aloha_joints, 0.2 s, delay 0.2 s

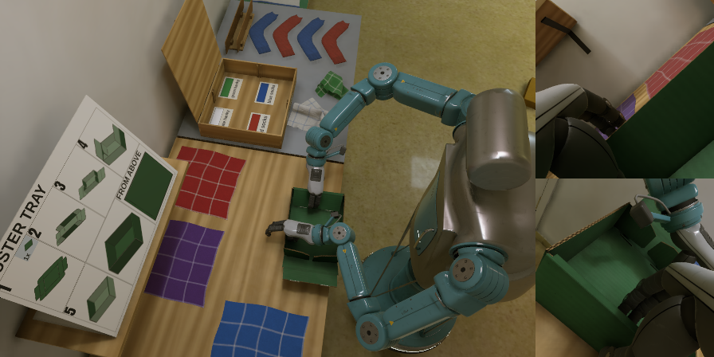R joints 90 32 -101 89 -69 46 127, 483 -59 36, 0 1 -100, -11 99 0, 36, tips 15 25 124, 21 77 125, 4 76 125. L joints 41 27 -63 107 -23 -73 75, 564 108 31, 50 3 -87, -86 -6 -50, 60, tips 16 -11 121, 21 -86 125, 4 -86 125. Torso joints 251. Base. Camera 467 628 1256, 13 -50 -85, -97 -25 0
[0.717, 0.468, -1.098, 1.873, -0.408, -1.273, 1.301, 0.62, 0.016, -0.011, 0.121, 0.021, -0.086, 0.125, 0.004, -0.086, 0.125, 1.564, 0.554, -1.767, 1.546, -1.197, 0.803, 2.215, 0.38, 0.015, 0.025, 0.124, 0.021, 0.077, 0.125, 0.004, 0.076, 0.125, 0.251, 0.000, 0.000, 0.000]

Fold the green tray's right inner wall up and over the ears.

[0.709, 0.469, -1.108, 1.857, -0.419, -1.263, 1.309, 0.80, 0.012, 0.007, 0.120, 0.021, -0.086, 0.125, 0.004, -0.086, 0.125, 1.554, 0.561, -1.767, 1.537, -1.194, 0.806, 2.197, 0.33, 0.015, 0.029, 0.124, 0.021, 0.076, 0.125, 0.004, 0.076, 0.126, 0.251, 0.000, 0.000, 0.000]
